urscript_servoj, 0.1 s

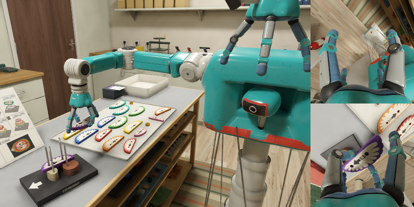R joints -18 91 20 96 -88 91 91, 309 -613 176, -1 -1 -100, 1 100 -1, 40, tips 0 -25 122, 78 0 121, 0 28 122, -76 0 122. L joints 123 19 -62 54 -69 114 -20, 419 -18 477, 0 0 -100, 0 -100 0, 126, tips 0 73 123, 73 0 123, 0 -73 123, -73 0 123. Torso joints 433. Base. Camera 895 -16 550, -84 -41 -35, -44 90 1
servoj([-0.3193, 1.5825, 0.3432, 1.6741, -1.5434, 1.5868, 1.5925]) # right
rq_move(174) # right
set_thumb([0.000, -0.025, 0.122]) # right
set_index([0.078, 0.000, 0.121]) # right
set_middle([0.000, 0.028, 0.122]) # right
set_ring([-0.076, 0.000, 0.122]) # right
servoj([2.1511, 0.3319, -1.0875, 0.9417, -1.1980, 1.9921, -0.3550]) # left
rq_move(0) # left
set_thumb([0.000, 0.073, 0.123]) # left
set_index([0.073, 0.000, 0.123]) # left
set_middle([0.000, -0.073, 0.123]) # left
set_ring([-0.073, 0.000, 0.123]) # left
set_torso([0.433])
set_base([0.000, 0.000, 0.0000])

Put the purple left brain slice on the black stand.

servoj([-0.0192, 1.6297, 0.0342, 1.6104, -1.5110, 1.5591, 1.7008]) # right
rq_move(204) # right
set_thumb([0.000, 0.007, 0.101]) # right
set_index([0.077, 0.000, 0.121]) # right
set_middle([0.000, -0.017, 0.089]) # right
servoj([2.1494, 0.3313, -1.0883, 0.9414, -1.1983, 1.9913, -0.3558]) # left
set_base([0.000, 0.000, -0.0002])
